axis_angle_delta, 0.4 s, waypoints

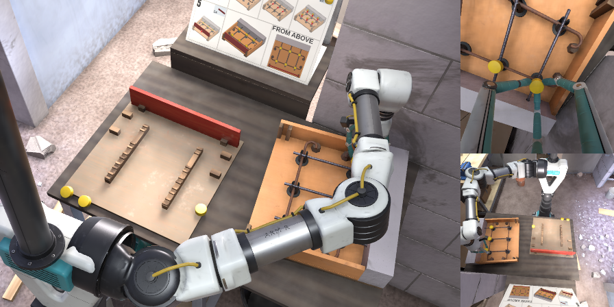R 657 -501 108, -1 1 -100, 100 -4 -1, 26, tips 0 -20 199, 16 9 199, -17 9 199. Base. Camera -236 -400 1243, 55 16 -82, 37 -93 6

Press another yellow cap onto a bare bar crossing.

position: 0.3 -0.7 -0.6; rotation: -0.80 -0.60 0.02 0.6; gripper: 1.1; thumb: 0.0 0.9 -0.3; index: -1.3 -0.7 -0.5; middle: 1.3 -0.8 -0.5
base: 0.0 0.0 0.0
